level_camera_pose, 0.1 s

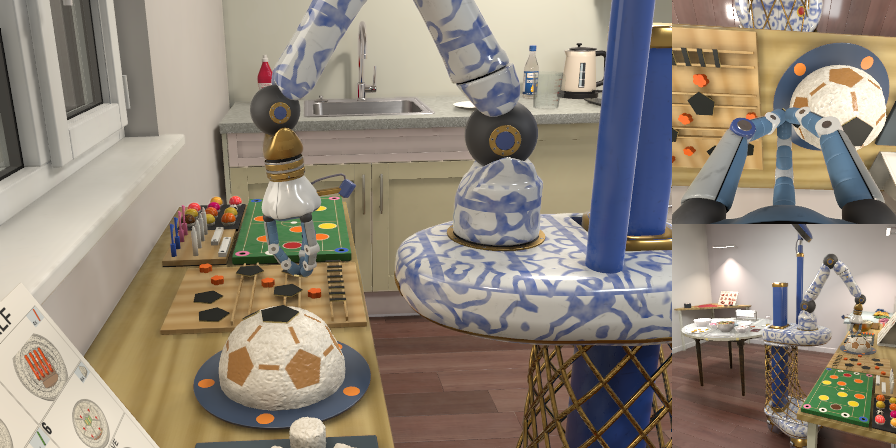R -63 395 994, 12 99 1, -42 6 -91, 0, tips 0 -6 148, 8 5 147, -7 5 148. Base. Camera 536, -1 31 95, 100 2 0
R484599499512599501458506409000t500500500i500500500m500500500 B500500500

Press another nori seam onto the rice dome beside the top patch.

R481599492503600499478500402000t500504498i496498498m504497498
